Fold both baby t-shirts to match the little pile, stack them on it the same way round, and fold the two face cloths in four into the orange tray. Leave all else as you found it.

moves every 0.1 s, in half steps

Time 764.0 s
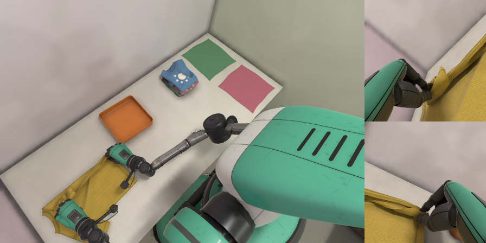C562 R434739326440578516441443557000t517536625i517551626m506545563r490543556l478542551e550690344 L403735275442579521558558444000t514460625i516447626m506455563r490457556l478458551e492683185

R504504493489500492500 L503512497493500493500
R506504494489500492500 L504512496493500493500
R504504496490500490500 L504510496493502493500
R504506496491498492500 L503508497493502493500
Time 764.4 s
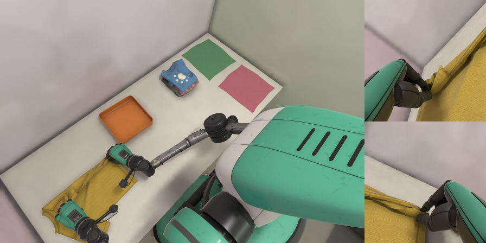C562 R436740324445583510438451561000t517536625i517551626m506545563r490543556l478542551e550690344 L404738274446582517561553441000t514460625i516447626m506455563r490457556l478458551e487679184

R503502497494498494500 L501506499
hold
hold
R500500500
hold
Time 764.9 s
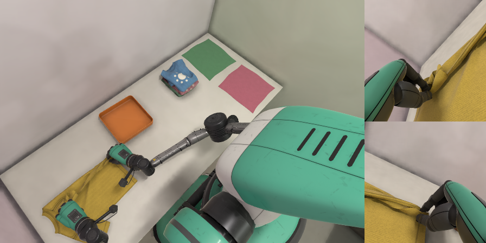C562 R436741324447585508436455562000t517536625i517551626m506545563r490543556l478542551e551690345 L404738274447584516562550439000t514460625i516447626m506455563r490457556l478458551e485677184

hold
Rt499516494i502486494m500500501r500499500 Lt504471486i506529485r500501501
Rt498505497i500499498m500499505r500499502l500500502 Lt502489494i502512494m500501505r500502503l501502503
Rt498491499i498517501m500498508r500499505l501497505 Lt501510499i499490499m500500506r500501505l501502506
Rt498487500i498518501m500499506r500498506l501497507 Lt501518500i498480501m500502508r500502506l501502507
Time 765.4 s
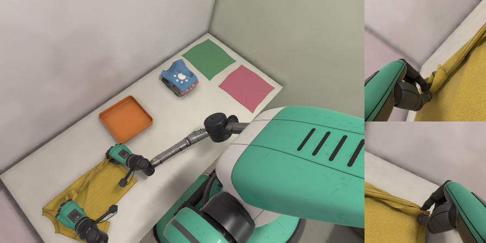C562 R436741324447585508436455562003t516534624i516559626m506543569r490542560l479540554e551690345 L404738274447584516562550439000t515462623i516444625m506456568r490458560l479460555e485677184

Rt499484500i499519500r500499504 Lt501520500i499480499m500500504r500501504l500501505
Rt500492500i500509499m500500502l500500504 Lt500513501i499488500m500500502r500500502l500501503
Rt500494500i500503499m500500502r500500502l500500502 Lt500504500i500498499m500500502r500500502
Rm500500502 Lm500500502r500500502
Rt499495500i500499500m500500502r500500502 Lt500498500m500500502r500500502
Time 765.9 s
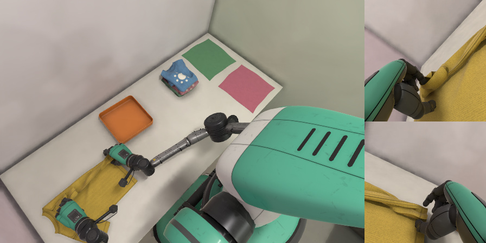C562 R436740324447585508436455562018t516525624i515572625m506543572r490541564l479539559e551690345 L404738274447584516562550439021t515478624i515428625m507457573r490459564l478461559e485677184

Rm500500502r500500502 Lt500499500m500500502r500500502
Rt499495501
Rr500499501 Lr500501501
Rt499495501r500499501
Rt498495501
R501498499t498494501 L500494497
R503490500499502499500 L501488496497498500500
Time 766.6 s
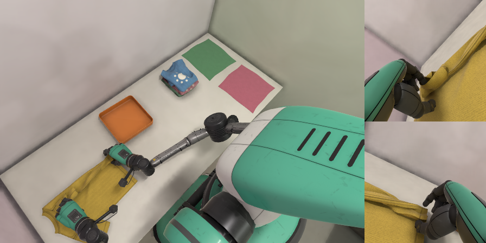C562 R436740324447585508436455562019t515523624i515571625m506543574r490540566l479539559e551690345 L404738273447584516562550439020t515478624i515429625m507457574r490460566l479461559e485677184

R504482499 L503480494496498499500
R507474496499502499500 L506472494496498496500
R513468496497500497500t501502500 L507464493493498493500e466440487
R516466498493500496500t501504499 L510460493491498492500e459426488
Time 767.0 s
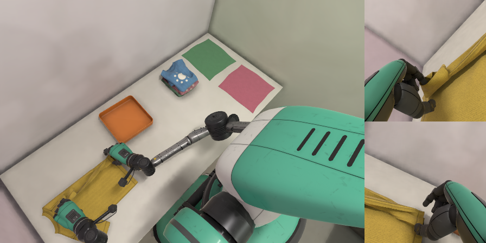C562 R438736323449586507436457563024t514518625i515571625m506543574r490540566l479539559e552689347 L405733272449585512564547439020t515478624i515429625m507457574r490460566l479461559e481669182

R518466501491500495500 L514458497491498489500e462428494
R521468498490498496500 L518458501491498489500e470438496
R525470500490498496500 L520460502491496489500
R527472501490498496500 L520464505491496489500
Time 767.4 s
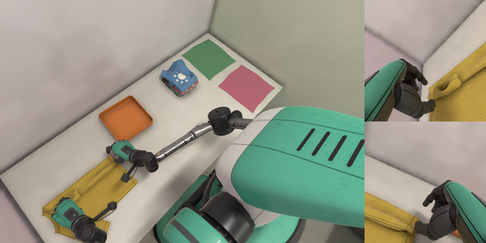C562 R442729323452588501434463565020t515522624i515571625m506543574r490540566l479539559e555689352 L409725272456589507568538437020t515478624i515429625m507457574r490460566l479461559e475657180

R530472501491500495500e519492527 L520466508493498490500
R531474502490500493500 L520470508493498490500e503494494
R533476501490500493500 L520474508494498492500e504504499
R534478502489498495500 L519474510497498492500
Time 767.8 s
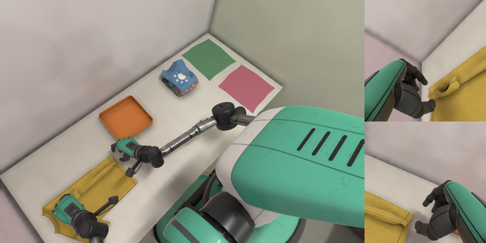C562 R449724324455589495432470567020t515522624i515571625m506543574r490540566l479539559e559687358 L413719273462593502571531437020t515478624i515429625m507457574r490460566l479461559e475655180

R535480504490498493500 L517478511497498492500
R534482505491500495500 L516482510496498493500
R530484504493500496500 L513486510497498494500
R524490501493500496500 L511490508497500494500
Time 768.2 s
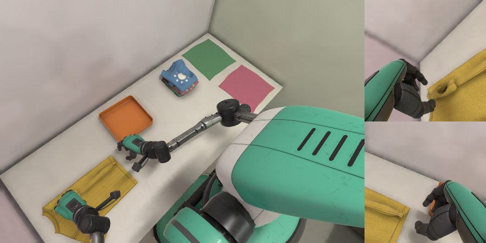C562 R456720324459590489431477569020t515522624i515571625m506543574r490540566l479539559e564687362 L416715275467594500574526437020t515478624i515429625m507457574r490460566l479461559e474653180

R516492501 L509494505
R508496500 L503496503499500499500
hold
hold
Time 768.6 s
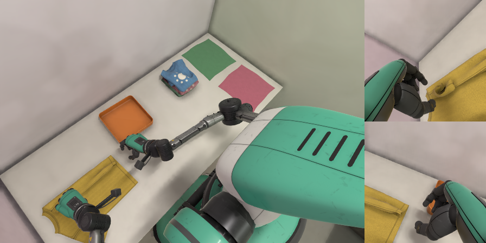C562 R458719324460591487431479569020t515522624i515571625m506543574r490540566l479539559e566687363 L418714276468595499574524437020t515478624i515429625m507457574r490460566l479461559e473652181

L500500500
B496500500
B483499501
B468497502
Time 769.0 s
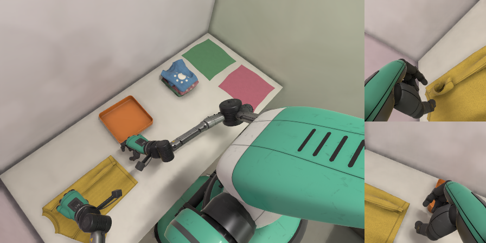C562 R460721322461591487430480569020t515522624i515571625m506543574r490540566l479539559e567687361 L419715274469595498574523437020t515478624i515429625m507457574r490460566l479461559e474652179

B460496502
B462496502
B474498502
hold
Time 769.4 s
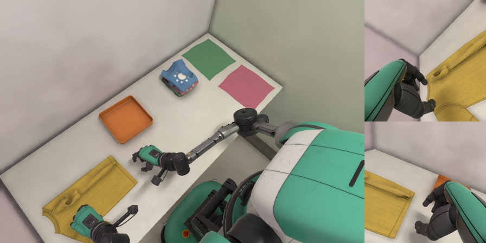C562 R472718311459590487430478568020t515522624i515571625m506543574r490540566l479539559e578687352 L433713263468595499574525438020t515478624i515429625m507457574r490460566l479461559e486652170

hold
hold
hold
hold
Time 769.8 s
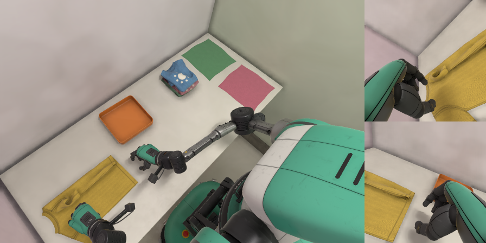C562 R470720313460591487430479569020t515522624i515571625m506543574r490540566l479539559e578687352 L430715265469595498575524438020t515478624i515429625m507457574r490460566l479461559e486652170

hold
L500500500
hold
hold
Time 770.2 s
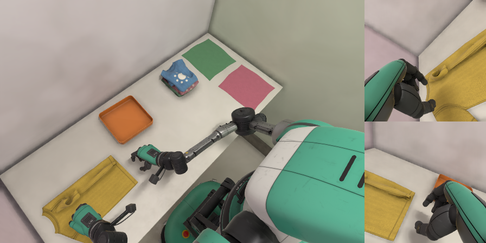C562 R470720313460591487430479569020t515522624i515571625m506543574r490540566l479539559e578687352 L431715264469595498575524438020t515478624i515429625m507457574r490460566l479461559e487653169

hold
L493498504499502499500t500503500i500498500
L482502510497502494500t500507500i500494500
L468504516497502492500t500506500
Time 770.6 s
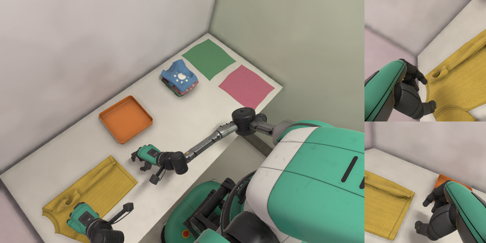C562 R471719313460591487430479569020t515522624i515571625m506543574r490540566l479539559e578687352 L428715265471596498575521437025t515481624i515425625m507457574r490460566l479461559e484651171

L461506520496504490500
L456508522494506489500
L454510525493506487500
L452514523493504485500
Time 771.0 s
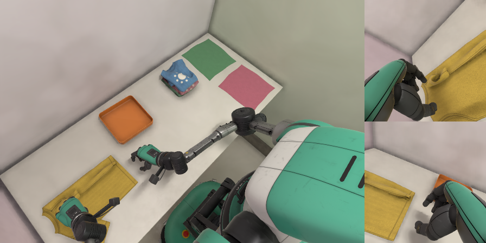C562 R471719313460591487430479569020t515522624i515571625m506543574r490540566l479539559e578687352 L420717270479598495574512433029t515484624i515423625m507457574r490460566l479461559e474640180

L454516525494504486500
L456518522494504486500
L456518522493506487500
L456520522493504487500e473468574
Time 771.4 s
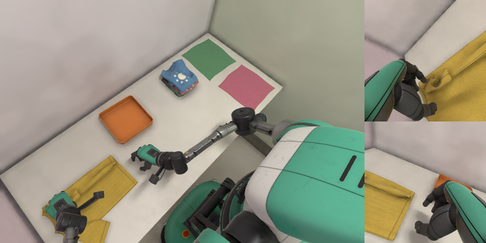C562 R471719313460591487430479569020t515522624i515571625m506543574r490540566l479539559e578687352 L411721274489599490572501430029t515484624i515423625m507457574r490460566l479461559e465628195

L458522523493502487500
L456526525493500487500
L455528526491500489500
L461536523491500489500
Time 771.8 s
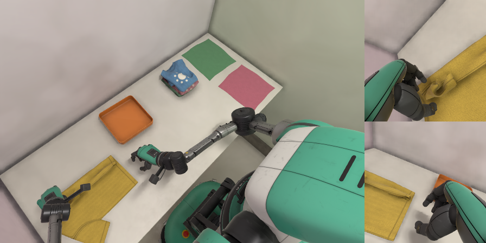C562 R471719313460591487430479569020t515522624i515571625m506543574r490540566l479539559e578687352 L402727279498599484571490430029t515484624i515423625m507457574r490460566l479461559e460625213

L471538519493500490500
L483540509494498492500e494520555
L494538503497498494500e498500568
L500530500499500496500e504486568
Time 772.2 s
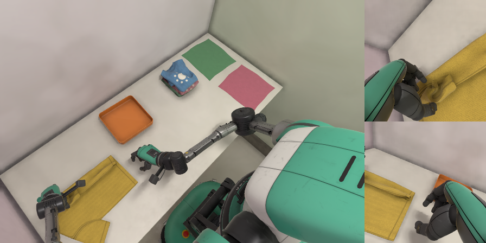C562 R471719313460591487430479569020t515522624i515571625m506543574r490540566l479539559e578687352 L400736281505598481571483431029t515484624i515423625m507457574r490460566l479461559e458628226

L499520499499500499500e506486556
L497512497
hold
hold
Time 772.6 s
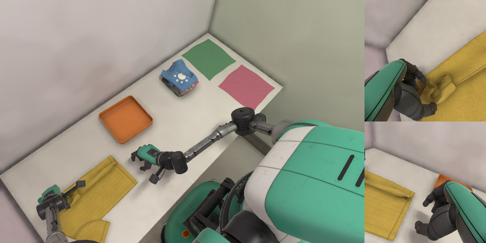C562 R471719313460591487430479569020t515522624i515571625m506543574r490540566l479539559e578688352 L399738280505598481570483431029t515484624i515423625m507457574r490460566l479461559e458627233

hold
hold
hold
L503500500
L503500500
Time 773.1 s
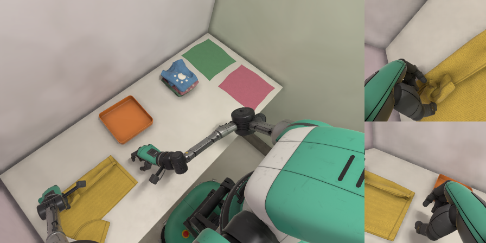C562 R471719313460591487430479569020t515522624i515571625m506543574r490540566l479539559e578688352 L400738280505598480570482431029t515484624i515423625m507457574r490460566l479461559e458627233

hold
hold
hold
Le503494511
hold
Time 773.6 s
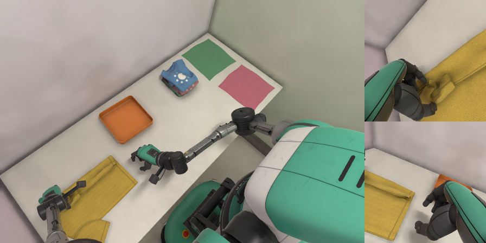C562 R471719313460591487430479569020t515522624i515571625m506543574r490540566l479539559e578687352 L400738280505598481570482431029t515484624i515423625m507457574r490460566l479461559e458627234

L501500499
L507504496e502496513
L508504494
L510502493
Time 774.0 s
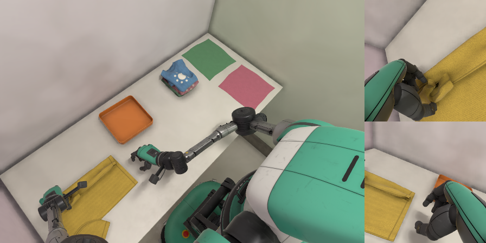C562 R471719313460591487430479568020t515522624i515571625m506543574r490540566l479539559e578686352 L401739280505598481570482431029t515484624i515423625m507457574r490460566l479461559e459625236

L514506486
L515502484
L517500486
L518498484
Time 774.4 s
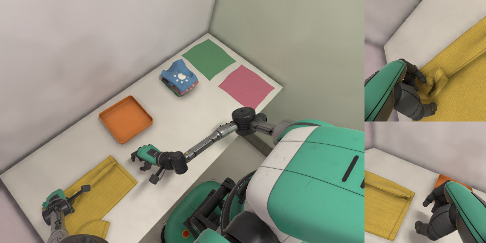C562 R471719313460591487430479569020t515522624i515571625m506543574r490540566l479539559e578687352 L404739277505598481570483431029t515484624i515423625m507457574r490460566l479461559e459623236

L517498483
L517498483
L517500483
L518500481
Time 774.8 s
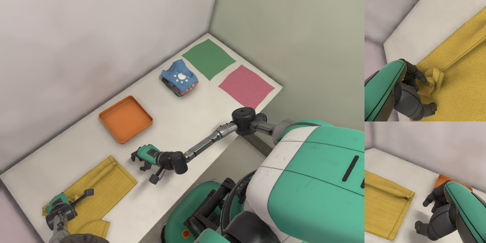C562 R471719313460591487430479569020t515522624i515571625m506543574r490540566l479539559e578687352 L408739273505598481570483431029t515484624i515423625m507457574r490460566l479461559e460619237

L518500484
L517498486
L515498484500500500500e504488501
L514498483e503488491
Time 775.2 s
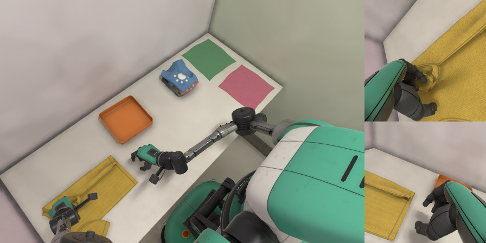C562 R471720313460591487430479569020t515522624i515571625m506543574r490540566l479539559e578687352 L411739270505598481570483431029t515484624i515423625m507457574r490460566l479461559e461616238

L515500481e503488489
L515496481e501488487
L518500481e501492493
L517500483e503490494
